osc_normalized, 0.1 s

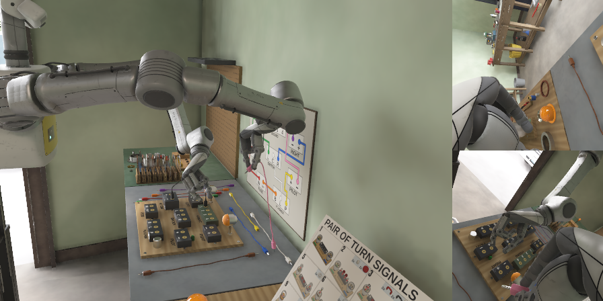R 706 -267 356, 2 1 -100, -37 93 0, 0, tips 17 39 134, 18 62 136, 7 48 68, -11 46 60. L 594 -139 209, 36 -60 -71, 86 51 0, 13, tips 15 -30 134, 17 -71 136, 7 -47 80, -11 -43 71. Base. Camera 337 -1220 680, 28 92 -27, 96 -28 3

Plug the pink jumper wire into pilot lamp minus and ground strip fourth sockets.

[-0.094, 0.024, 0.098, 0.019, -0.034, 0.025, 1.00, 0.006, 0.012, 0.000, 0.009, -0.015, -0.005, 0.000, 0.000, 0.000, 0.000, 0.000, 0.000, 0.004, -0.021, -0.001, 0.000, 0.000, 0.000, 0.74, 0.000, 0.000, 0.000, 0.000, 0.000, 0.000, 0.000, 0.000, 0.000, 0.000, 0.000, 0.000, 0.000, 0.000, 0.000]
